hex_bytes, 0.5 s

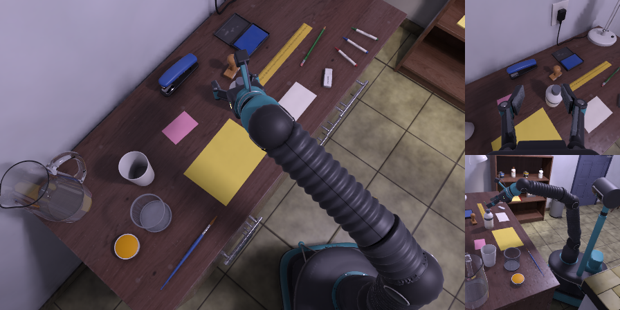R -5 667 408, -30 59 75, 93 0 37, 67. Camera 871, 0 95 32, 100 0 0

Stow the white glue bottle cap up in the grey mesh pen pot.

69B979A6676480087D4DE
